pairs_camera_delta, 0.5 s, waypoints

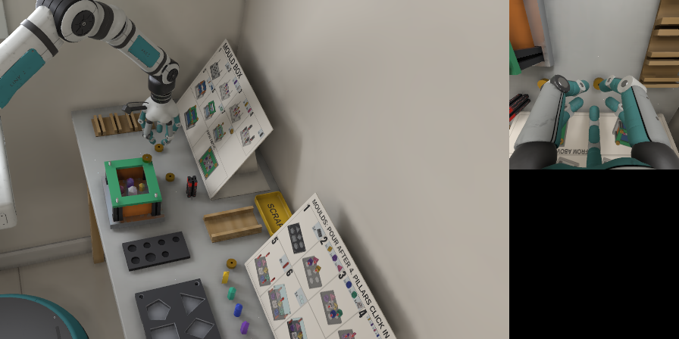R -289 -104 1782, -16 68 71, 55 -54 64, 38, tips 0 -27 147, 26 -8 146, 16 22 147, -16 22 147, -26 -8 146. Base. Camera 1335, 15 -68 -72

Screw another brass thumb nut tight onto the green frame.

position x=-1 y=+8 z=+30 rotation rx=+3.6 ry=-14.7 rz=-16.1 index index_x=+0 index_y=+0 index_z=+0 middle middle_x=+0 middle_y=+0 middle_z=+0 ring ring_x=+0 ring_y=+0 ring_z=+0 little little_x=-1 little_y=-1 little_z=+0 | base forward=+0 left=+0 turn_left=+0.0
